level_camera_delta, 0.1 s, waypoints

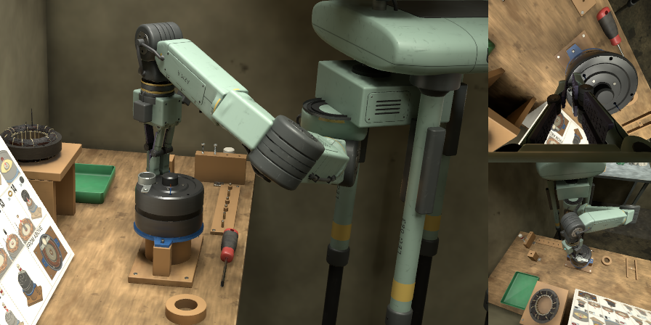R -137 585 1475, -1 100 0, 74 1 -67, 8. Base. Camera 768, 2 36 93, 100 -6 0

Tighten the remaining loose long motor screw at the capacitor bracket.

R500501500500498500499 B500500500
